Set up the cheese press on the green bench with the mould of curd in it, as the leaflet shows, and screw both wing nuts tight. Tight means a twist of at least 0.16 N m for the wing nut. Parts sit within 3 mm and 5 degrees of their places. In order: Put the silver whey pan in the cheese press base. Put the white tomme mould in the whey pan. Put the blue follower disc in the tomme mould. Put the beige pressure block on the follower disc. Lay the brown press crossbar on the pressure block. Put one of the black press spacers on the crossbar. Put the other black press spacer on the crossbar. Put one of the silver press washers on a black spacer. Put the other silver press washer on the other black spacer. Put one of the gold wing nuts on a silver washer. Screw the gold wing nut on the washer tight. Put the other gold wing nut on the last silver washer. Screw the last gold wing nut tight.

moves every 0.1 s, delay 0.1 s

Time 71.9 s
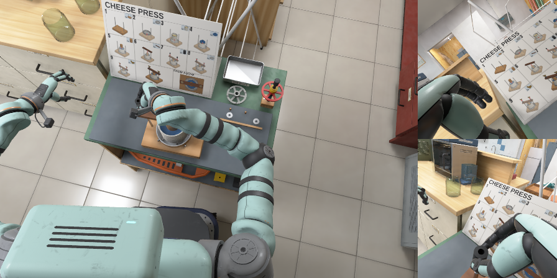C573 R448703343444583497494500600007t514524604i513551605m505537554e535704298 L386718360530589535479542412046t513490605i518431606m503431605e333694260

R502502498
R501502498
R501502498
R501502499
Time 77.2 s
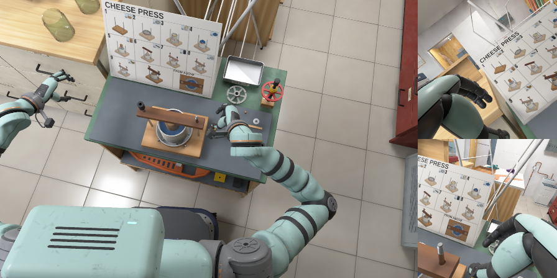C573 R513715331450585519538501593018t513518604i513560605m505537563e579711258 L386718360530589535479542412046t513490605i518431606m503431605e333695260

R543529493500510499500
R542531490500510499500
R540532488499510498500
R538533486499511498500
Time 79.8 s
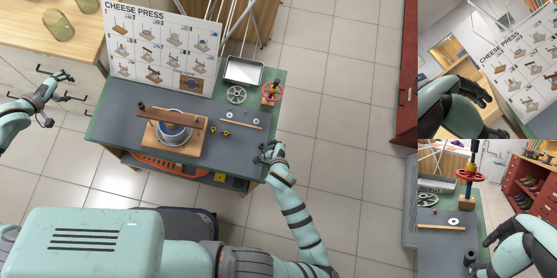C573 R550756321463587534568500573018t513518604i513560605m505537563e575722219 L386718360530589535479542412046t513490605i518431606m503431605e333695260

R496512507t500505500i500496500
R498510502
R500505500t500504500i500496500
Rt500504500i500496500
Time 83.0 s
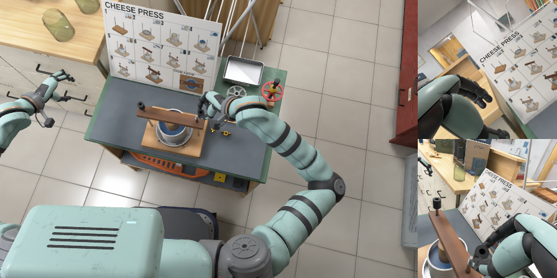C573 R492702333453587482466501594007t513526604i513553605m506537554e575694278 L386718361530589535479542412046t513490605i518431606m503431605e333695260

R496503500
R500502499
R501500498501500501500
hold
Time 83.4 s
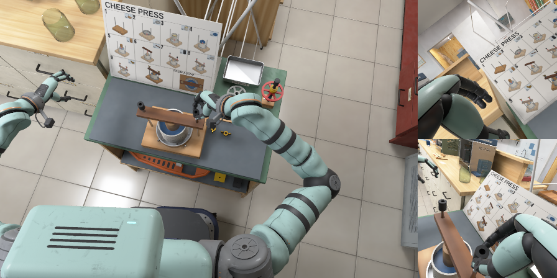C573 R491703333453586482465500594007t513526604i513553605m506537554e574696278 L386718360530589535479542412046t513490605i518431606m503431605e333695260

R500499499
hold
R501501499
R501502498
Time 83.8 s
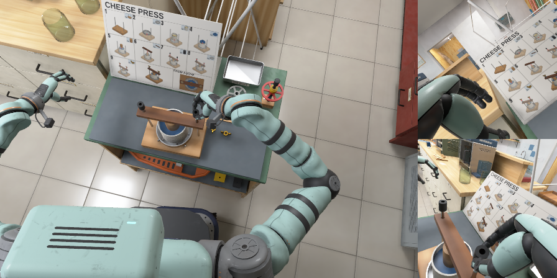C573 R491703333453586482465500594007t513526604i513553605m506537554e574696278 L386718360530589535479542412046t513490605i518431606m503431605e333695260

R501502498
R501502498
R500502499
R500502499
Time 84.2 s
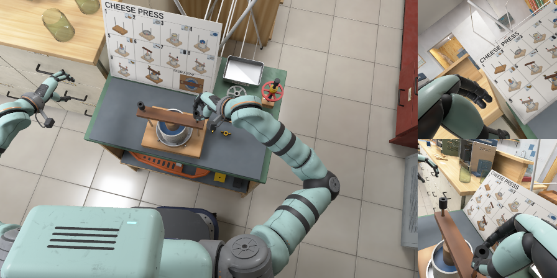C573 R491705333453586482465500594007t513526604i513553605m506537554e574697278 L386718360530589535479542412046t513490605i518431606m503431605e333695260

R501502499
R501501499
R501500499
hold
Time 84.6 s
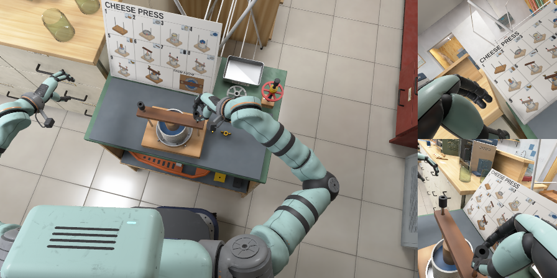C573 R491706333453586482465500594007t513526604i513553605m506537554e574698277 L386718360530589535479542412046t513490605i518431606m503431605e333695260

hold
R500503498
R500508498
R501510499
R501511499
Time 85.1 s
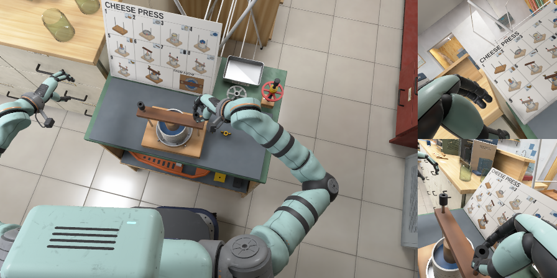C573 R491709333453586482465500594007t513526604i513553605m506537554e574700276 L386718360530589535479542412046t513490605i518431606m503431605e333695260

R501512499
R500511499
R500510498
R501508499500500499500
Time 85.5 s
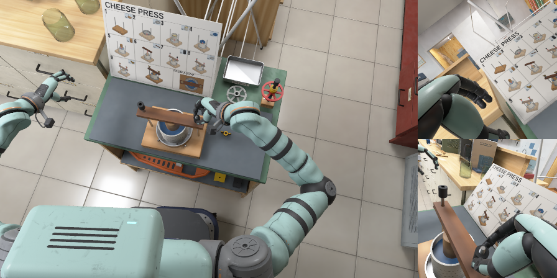C573 R491714333453586482465500594007t513526604i513553605m506537554e573703274 L386718360530589535479542412046t513490605i518431606m503431605e333695260

R501504499
hold
hold
hold
Rt500505499i501496500m500501500
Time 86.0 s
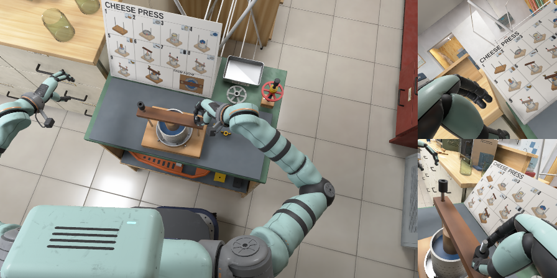C573 R491716333453587482465500594007t513526604i513553605m506537554e573704274 L386718360530589535479542412046t513490605i518431606m503431605e333695260

Rt500496501i500506502m500500501
Rt499485502i499518502m500500502
Rt499471501i499530499m500499506
Rt500469498i500526498m500499506
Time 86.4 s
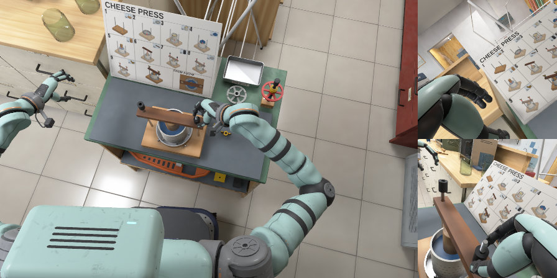C573 R491716333453587482465500594030t512512606i512571607m506537557e573704274 L386718360530589535479542412046t513490605i518431606m503431605e333695260

Ri501516497m499500505
Rt501489497i501508498
Rt500495499
Rm500500501
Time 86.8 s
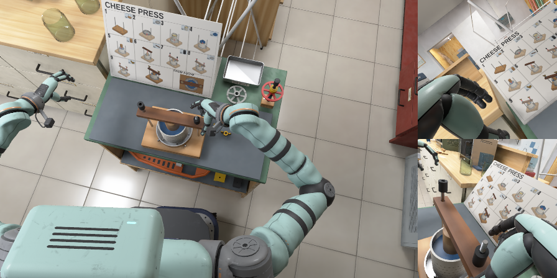C573 R491716333453587482465500594060t513490603i513589604m505537562e573704274 L386718360530589535479542412046t513490605i518431606m503431605e333695260

hold
L501498498
L509495496498501499500
L519492494495502498500t500498500i500502500m500501500
L533488492491504496500t500495500i500505500m500505500
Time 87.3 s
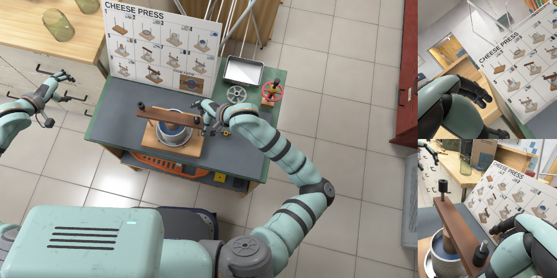C573 R491716333453587482465500594061t512489603i513589604m505536562e573704274 L390717359532589532478539411045t513490605i518432606m503431605e333694261

L545485489488506494500t500495500
L549485487487506494500t500495500i500505500m500505500
L551486486487506493500t500498500i500502500m501500500
L552486486487506493500t500492499i500506499m500502500e517502532
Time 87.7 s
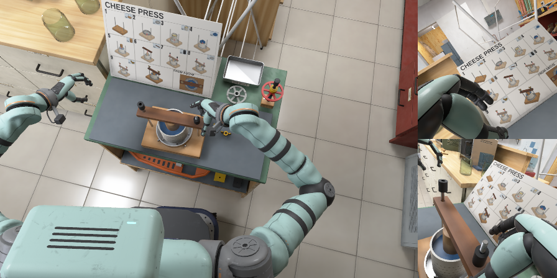C573 R491716333453587482465500594061t512489603i513589604m505536562e573704274 L408712354540591514474526407035t513485605i518437606m503437605e337691273

L551487486486506494500t500500499i500501500m500500501e520502533
L551488486486506493500t500494499i500504499m500503500
L550488487487506493500t500502500i500498500m500501500
L542491489489505494500
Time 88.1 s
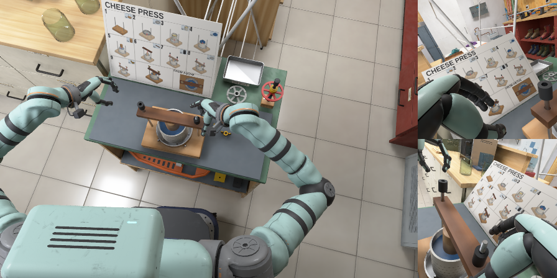C573 R491716333453587482465500594061t512489603i513589604m505536562e573704274 L434707347550586489466507406028t513480604i518441605m503438605e347692287

L533493491492504496500
L523498492495503497500
L514503494497501498500
L509508496
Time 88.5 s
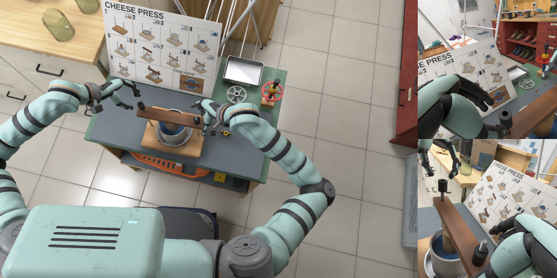C573 R491716333453587482465500594061t512489603i513589604m505536562e573704274 L445706343553582479463500407032t513483604i518438605m503438605e353692293

L508511496
L505507497
L502501498
hold
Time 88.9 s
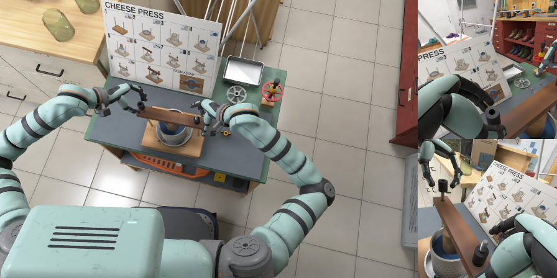C573 R491716333453587482465500594061t512489603i513589604m505536562e573704274 L447710342553582479463500407032t513483604i518438605m503438605e354695293

hold
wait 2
L499499499
hold
hold
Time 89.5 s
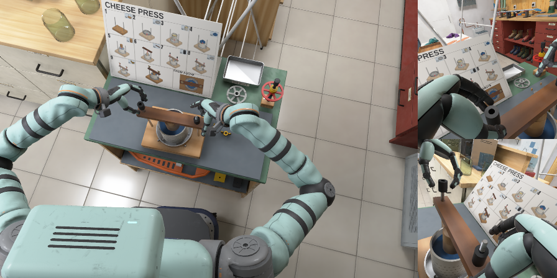C573 R491716333453587482465500594061t512489603i513589604m505536562e573704274 L447710342553582479463500407032t513483604i518438605m503438605e354695293

Lt500499500i500501500m500502500
Lt500496500i500504500m500505500
Lm500505500
Lt500496500i500504500m500505500
Lt500497500i500504500m500505500
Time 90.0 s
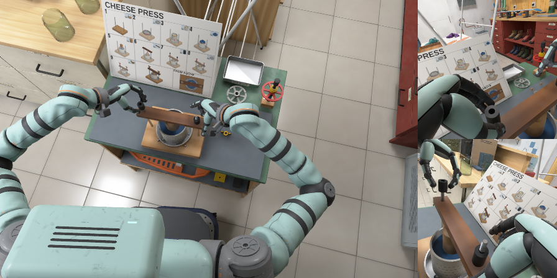C573 R491716333453587482465500594061t512489603i513589604m505536562e573704274 L447710342553582479463500407022t513478604i518443605m503444605e354695293

Lt500497500i500504500
Lt500497500i500504500
Lt499500500i500501500
Lt500497500i500502500m500502500
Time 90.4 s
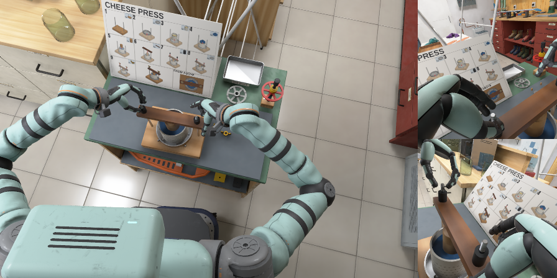C573 R491716333453587482465500594061t512489603i513589604m505536562e573704274 L447710342553582479463500407017t513476604i518446605m503447605e354695293

Lt500498500i500501500m501500500
Lt500497500i500502500m500501500
Lt500499500i501500500m500499500
Li500499500
Lt500501500i500499500
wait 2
R500488499 L496491500
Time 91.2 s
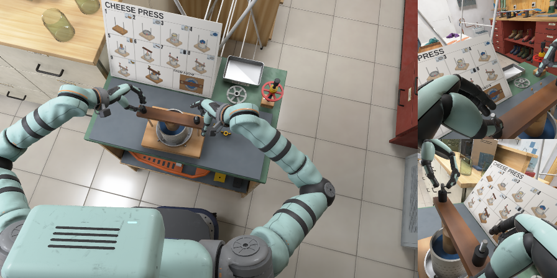C573 R491716333453587482465500594061t512489603i513589604m505536562e573704274 L447710342553582479463500407015t513474604i518447605m504447605e354695293

R500478499t500502501i500498501e500491508 L492485501
R500477499t500508501i499492501 L490487502501500500500
R500481499500499500500t501510498i500489497 L487492503503500501500
R504495502501496499500t500512494i500489492 L475499506506498503500
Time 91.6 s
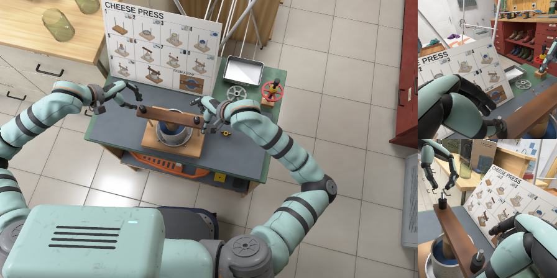C573 R491709333454587482464500593054t512493604i513583605m505536562e574699277 L443706344553582480463501407015t513475604i518447605m504447605e351692292

R508512505502493498500t500508494i500489487 L463505508509496505500
R514526509504489497500i500490490 L455508510512495506500e480504473
R521534514505486495500t497497492i501490494 L450509511513494506500
R526536517505484494500i501495498 L449510512513494506500
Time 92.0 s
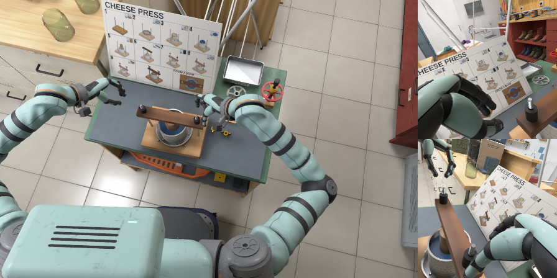C573 R497716336459589480452498588031t513508607i513568592m505536562e573703274 L426708349548588496468513406015t513475604i518447605m504447605e342692280

R529534520506483494500t499500488i501496500 L450511512514494507500
R529531524506483494500t499507492i500497500 L450512512514494507500
R528529527506484493500t500511495 L451512512513495506500
R523531528506484493500t500501500i500497500 L454511511512495506500
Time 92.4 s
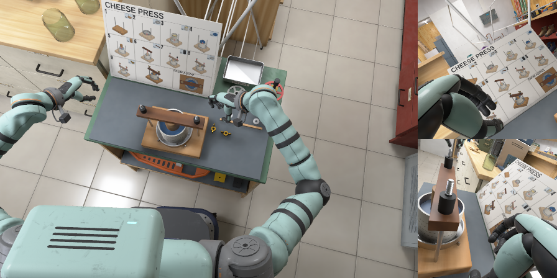C573 R511733348475594478429497570024t513513591i514562591m505536562e569706277 L401715356538590521475532409015t513475604i518447605m504447605e335692267

R519534527506484493500t500501499i501496499m500500498 L460510509511495506500e496509481
R518536521506484493500t501503499i500501500m501500500 L470507506508496504500
R518537514506485494500t500501499i500501500m500500501 L481504504505497502500
R516532508505487495500t500503499i500499500m500500499 L491501501503499502500
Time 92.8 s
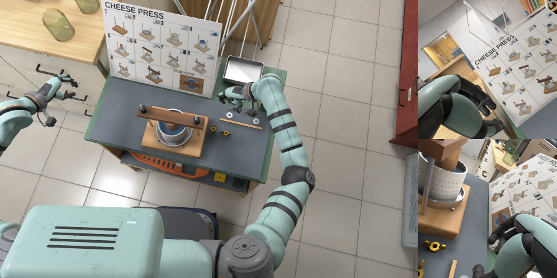C573 R519748357486597480415499553021t513515591i514560591m505536562e559708285 L387718360531589533477541412015t513475604i518447605m504447605e333695260

R512524503504491495500t500501500i500501500m500500501
R506516499503495496500t500502500i500498500m500500499 L501498499
R501509498i500502500m500500501
R499503498501499499500
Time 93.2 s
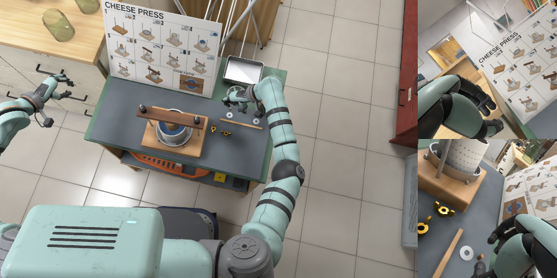C573 R523758358493598483410501543019t513517591i514560591m505536562e555709286 L386719361530589535477542412015t513475604i518447605m504447605e333695260

hold
R500499499500500500500
hold
hold
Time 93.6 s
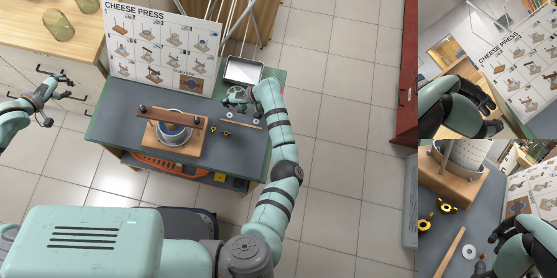C573 R523759358494598484409501542019t513517591i514562591m505536563e555709286 L386719361530589535477542412015t513475604i518447605m504447605e333695260

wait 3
L501498499
hold
hold
R497504496 L501498498
R494511493t501503500i500498500
R494513493t501502500i500499500
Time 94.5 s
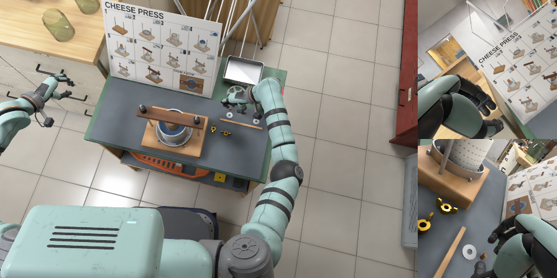C573 R522761357494598484409501542019t513517591i514562591m505536563e555711285 L386718361530589535477542412015t513475604i518447605m504447605e333695260

R494512494t500504499i500497499m500500498
R496511495t500499500i499500500m500501500
R499508497t500501500i500498500m500500499
Ri500499501m500500501
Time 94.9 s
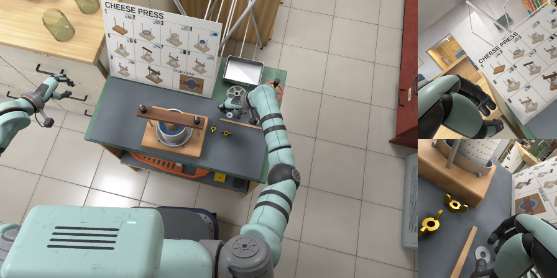C573 R520767356494598484409501542016t514520590i514560591m505537562e553713284 L386718361530589535477542412015t513475604i518447605m504447605e333695260

R500500499i500499500
Rt500503499i500497499m500500498
hold
Ri500497500m500500497
Rt500502500i500498500m500500497
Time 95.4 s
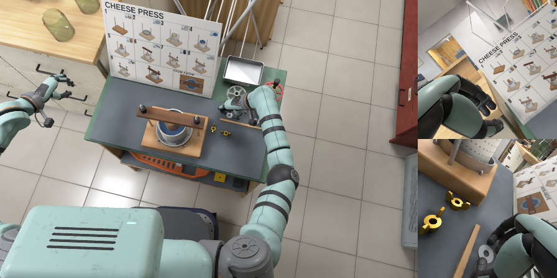C573 R520767356494598484409501542011t514522589i515556590m505537560e553713284 L386718361530589535477542412015t513475604i518447605m504447605e333695260

Ri500498500
Rt500502500i500498500m500500497
Ri500498500
Rt500503500m500500498
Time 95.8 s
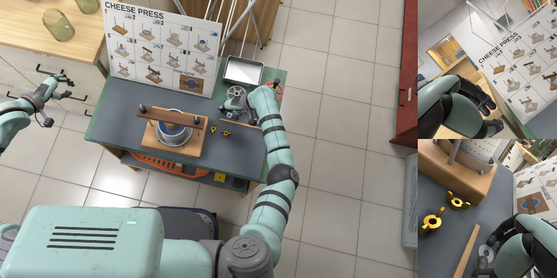C573 R519767356494598484409501542010t514524590i515555591m505537556e553713284 L386718361530589535477542412015t513475604i518447605m504447605e333695260

Rt501503500i501497500
hold
Rt501503499
Ri500497499
hold
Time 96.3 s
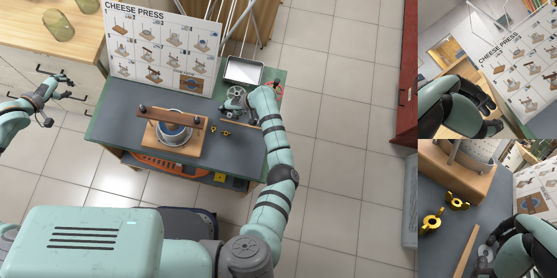C573 R519767356494598484409501542009t514524590i515555591m505537555e553713284 L386718361530589535477542412015t513475604i518447605m504447605e333695260

hold
R501495499
R500490499500501500500i500498499
R494482497500503500500t500502499m500500501
